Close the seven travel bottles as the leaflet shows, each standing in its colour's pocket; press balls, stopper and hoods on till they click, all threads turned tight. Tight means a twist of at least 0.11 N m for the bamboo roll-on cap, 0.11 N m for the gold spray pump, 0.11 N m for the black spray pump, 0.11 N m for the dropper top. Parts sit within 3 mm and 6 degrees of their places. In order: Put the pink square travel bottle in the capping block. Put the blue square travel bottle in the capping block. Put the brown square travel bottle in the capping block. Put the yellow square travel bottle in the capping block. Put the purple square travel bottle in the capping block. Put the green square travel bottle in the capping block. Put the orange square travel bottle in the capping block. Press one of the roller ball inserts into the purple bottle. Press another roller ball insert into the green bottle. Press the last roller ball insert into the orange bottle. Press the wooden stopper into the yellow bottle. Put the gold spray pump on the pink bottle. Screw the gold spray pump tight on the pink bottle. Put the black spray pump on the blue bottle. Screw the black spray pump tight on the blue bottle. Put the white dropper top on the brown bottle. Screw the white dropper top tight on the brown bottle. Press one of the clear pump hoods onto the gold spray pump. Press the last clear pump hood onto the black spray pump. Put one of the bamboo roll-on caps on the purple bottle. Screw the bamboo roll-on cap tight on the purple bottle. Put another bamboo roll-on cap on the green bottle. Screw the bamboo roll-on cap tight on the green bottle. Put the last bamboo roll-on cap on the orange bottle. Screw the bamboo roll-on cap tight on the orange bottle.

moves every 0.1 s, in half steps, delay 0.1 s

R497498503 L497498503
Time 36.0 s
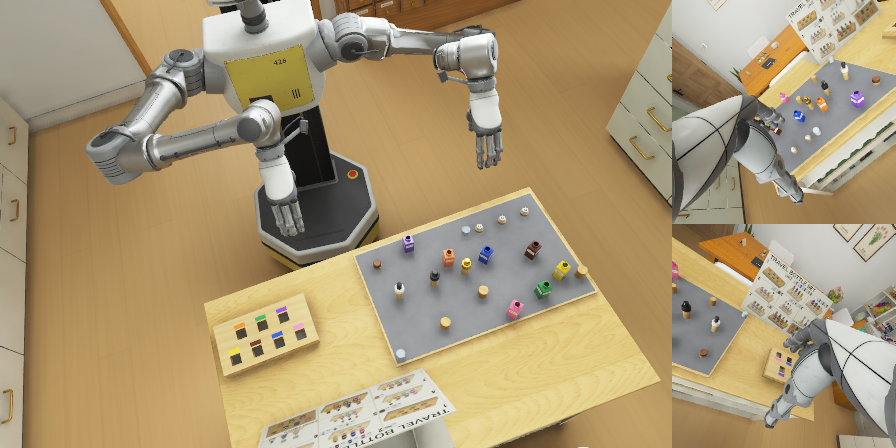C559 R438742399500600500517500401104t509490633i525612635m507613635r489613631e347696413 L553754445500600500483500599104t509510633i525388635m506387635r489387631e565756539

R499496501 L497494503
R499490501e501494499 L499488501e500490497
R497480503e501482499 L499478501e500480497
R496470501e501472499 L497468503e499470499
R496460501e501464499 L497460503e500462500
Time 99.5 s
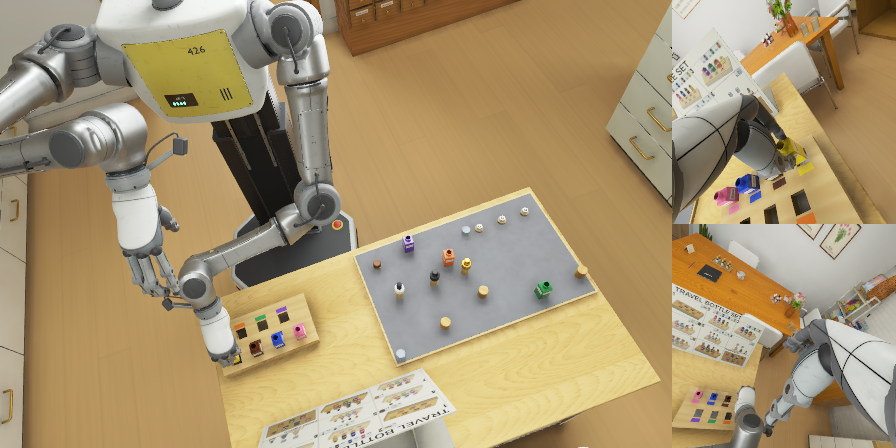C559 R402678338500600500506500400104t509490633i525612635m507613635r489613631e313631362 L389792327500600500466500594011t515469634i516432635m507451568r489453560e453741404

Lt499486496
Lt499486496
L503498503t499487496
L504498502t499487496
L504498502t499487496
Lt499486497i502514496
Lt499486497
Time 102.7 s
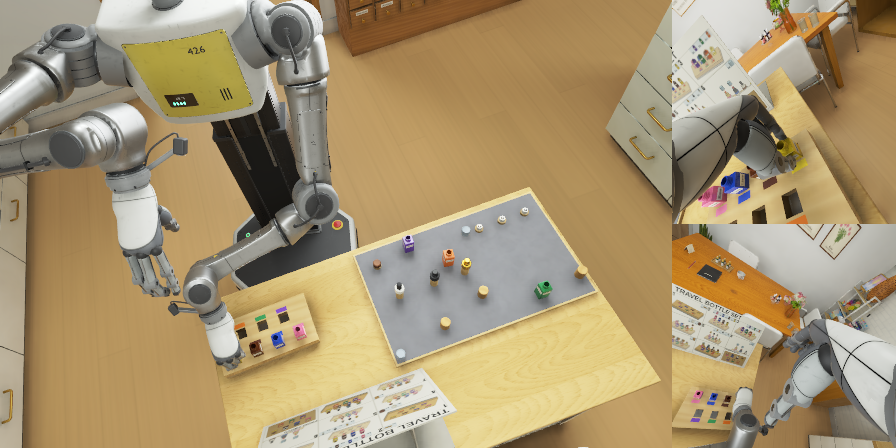C559 R402678338500600500506500400104t509490633i525612635m507613635r489613631e313631362 L390799327500600500466500594014t515471634i516430636m507451568r489453560e451742406

L501486501t500501500
L500476503t499504500i500496500e506492489
L500462503t499506500i500493500m500501505r500502505
L510450507t499504500m500501506r500503507
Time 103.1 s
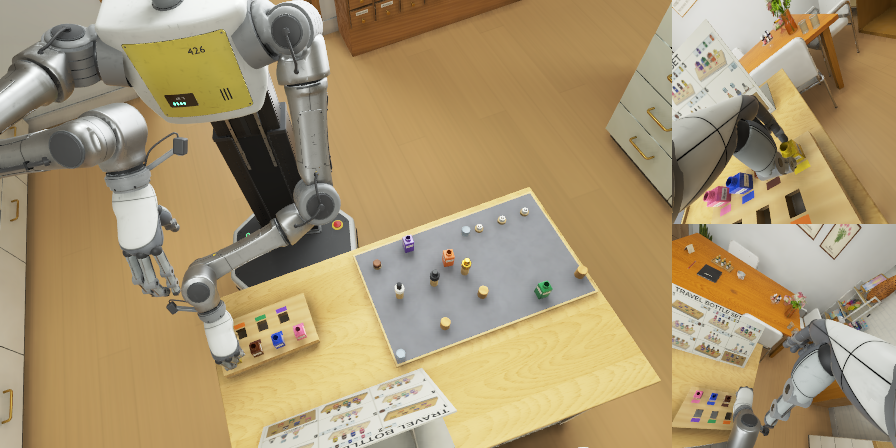C559 R402678338500600500506500400104t509490633i525612635m507613635r489613631e313631362 L390796327500600500466500594018t515473634i516427636m507452568r489453561e452742405

L528446518t500501500m499500506r500503507
L551452534m499500507r500501505
L576466552500502500500r500500504e578512531
L593482564m500501504e593514544
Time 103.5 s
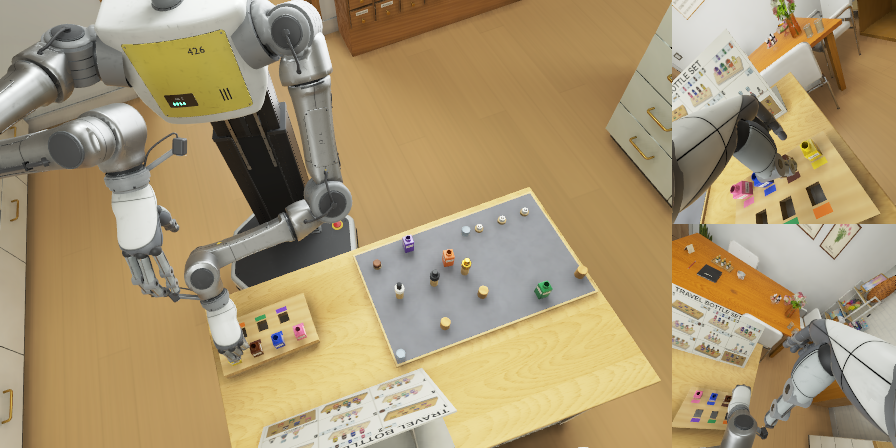C559 R401678338500600500506500400104t509490633i525612635m507613635r489613631e313631362 L397786331499600499466500594022t514476634i516422636m507453577r489457569e459742406

L598492567m500500502e596512552
L598498567e594508559
L600500565501502499500
L598500567m500500501
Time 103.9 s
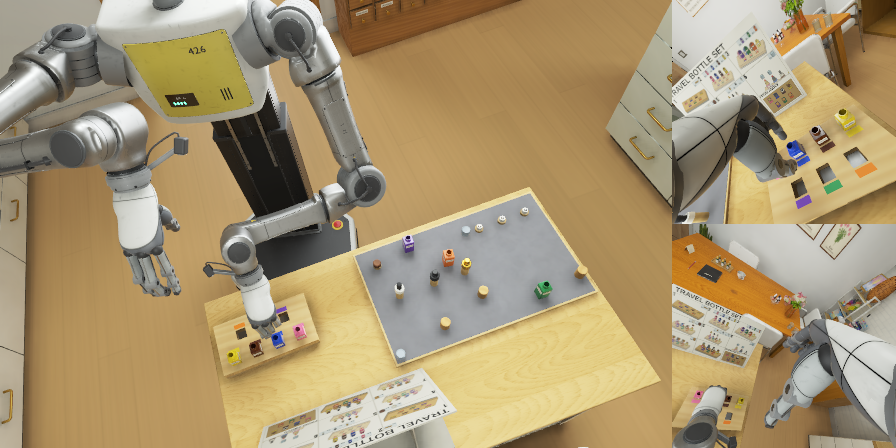C559 R402678338500600500506500400104t509490633i525612635m507613635r489613631e313631362 L417784344499600499467501594022t514475634i516422636m507453580r489456571e479745417

L598498567
L598498567e590480569
L598498567e593470569
L597498565501502499500
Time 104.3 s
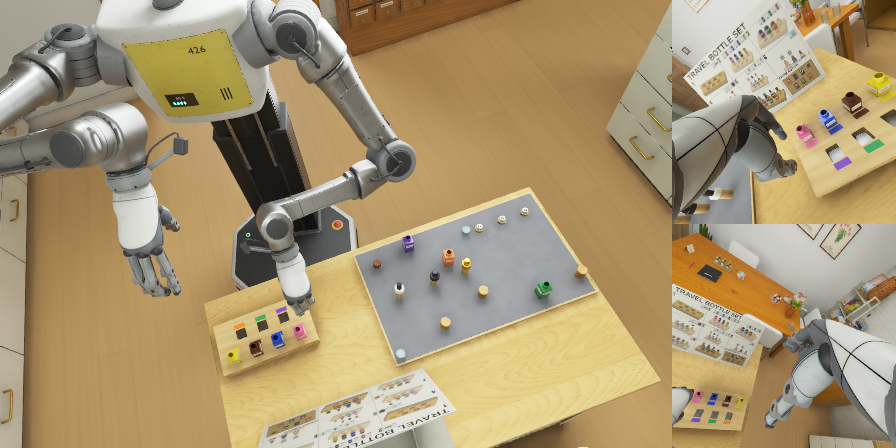C559 R402678338500600500506500400104t509490633i525612635m507613635r489613631e313631362 L437784358499600499468501595022t514475634i516422636m507453580r489456571e498743433

L596498567
L596498567
L596498567e581440580
L596498567
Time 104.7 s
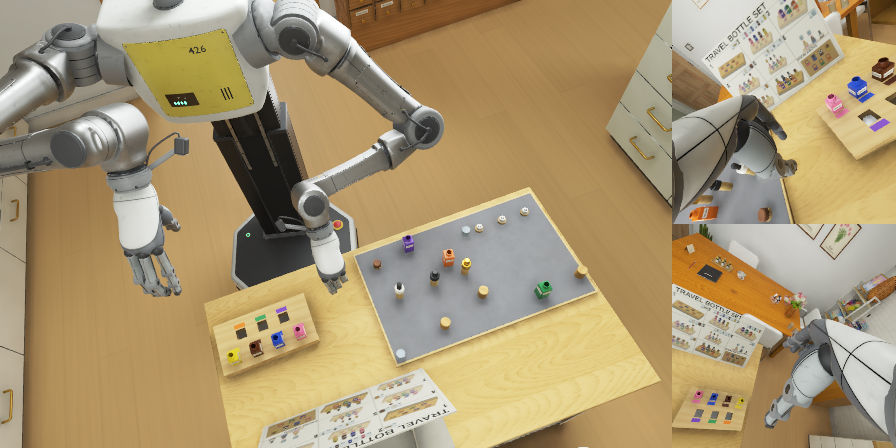C559 R402678338500600500506500400104t509490633i525612635m507613635r489613631e313631362 L457784371500600499469500595022t514475634i516422636m507453580r489456571e516735450

L596498564501502499500
L596498564
L594496565e561404574
L596498567500500500500e554396570
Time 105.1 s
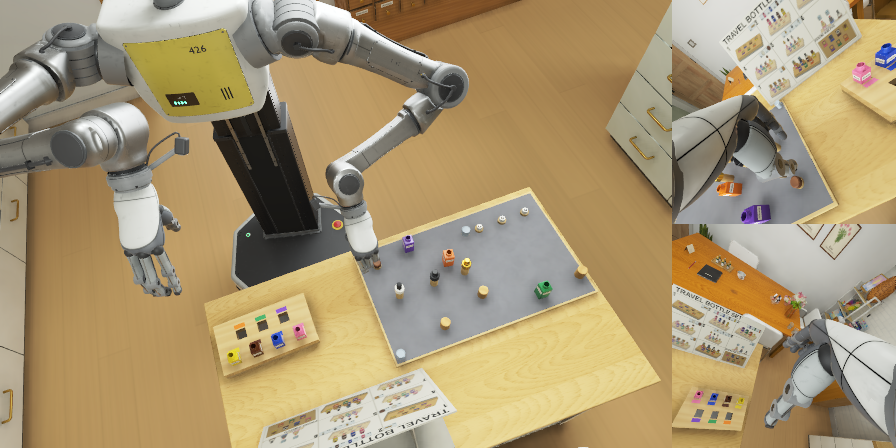C559 R402678338500600500506500400104t509490633i525612635m507613635r489613631e313631362 L477783384500600500470500595022t514475634i516422636m507453580r489456571e531719467

L594498565e546396566
L590502564500502500500e534404559
L580506556e523418550
L565512546e512442539
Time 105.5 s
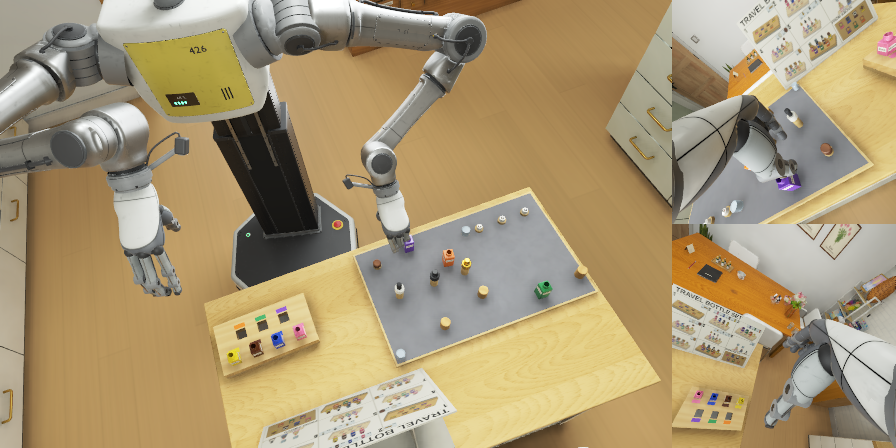C559 R402678338500600500506500400104t509490633i525612635m507613635r489613631e313631362 L497784397500600500471500596022t514475634i516422636m507453580r489456571e541698481

L550520535e503468527
L532522525
L515520513
L505512506
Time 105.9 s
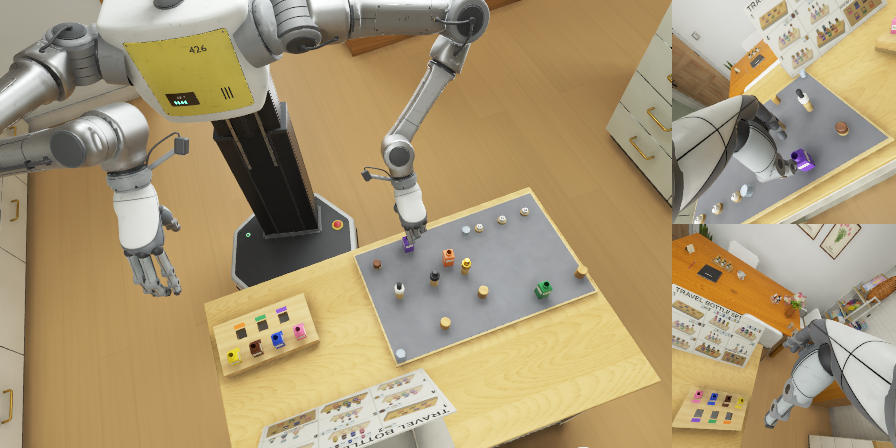C559 R402678338500600500506500400104t509490633i525612635m507613635r489613631e313631362 L506788403500600500471500596022t514475634i516422636m507453580r489456571e542689488

hold
L499500501
hold
hold
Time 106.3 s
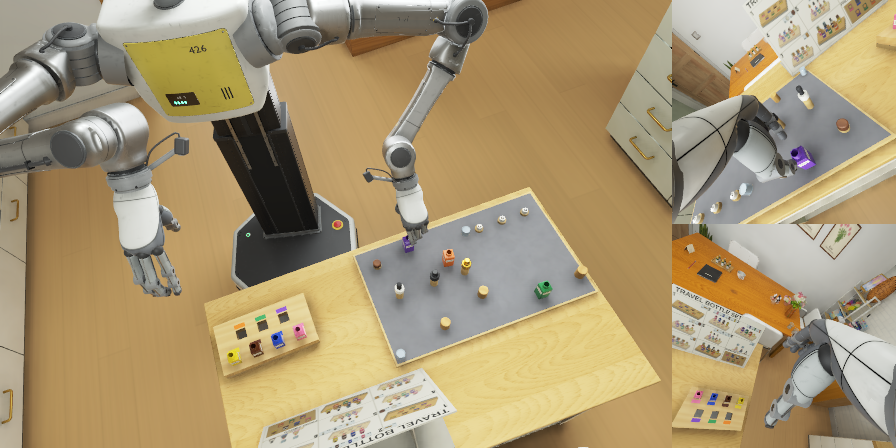C559 R402678338500600500506500400104t509490633i525612635m507613635r489613631e313631362 L507789403500600500471500596022t514475634i516422636m507453580r489456571e542690488

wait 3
L496496501
hold
L496498501
hold
hold
